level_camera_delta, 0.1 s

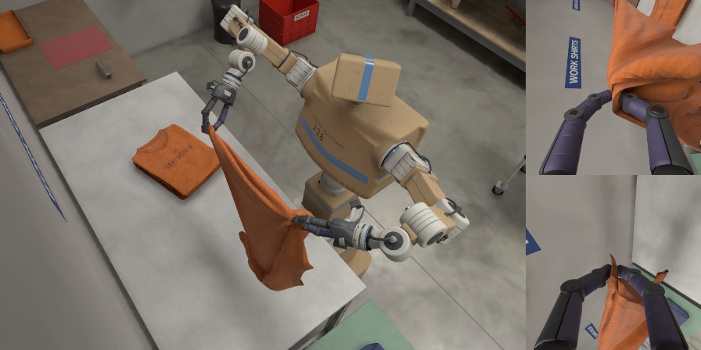R -147 1002 891, -45 57 -69, 58 77 27, 0, tips 0 -7 147, 0 9 148. L 112 897 497, -84 34 41, 41 91 9, 0, tips 0 9 147, 0 -7 148. Base. Camera 1558, 2 82 58, 100 -3 0

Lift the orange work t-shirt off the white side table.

R497501504500500500500t500535475i500452461 L500500500500500500500t500466477i500548460
